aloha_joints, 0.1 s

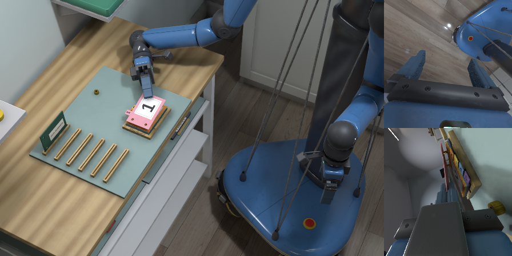R joints 48 12 60 75 -106 -14, 452 -324 65, 47 87 -15, -18 -7 -98, 6. L joints 21 -23 138 1 -114 116, 267 282 106, 3 -1 -100, -69 -72 -1, 94. Torso joints 673. Base. Camera 1164 850 1607, -38 -50 -78, -80 61 0
[0.363, -0.409, 2.413, 0.021, -1.982, 2.022, 1.00, 0.846, 0.213, 1.054, 1.310, -1.859, -0.241, 0.06, 0.673, 0.000, 0.000, 0.000]

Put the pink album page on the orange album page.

[0.362, -0.409, 2.413, 0.021, -1.982, 2.023, 1.00, 0.846, 0.222, 1.023, 1.304, -1.853, -0.263, 0.21, 0.673, 0.000, 0.000, 0.000]
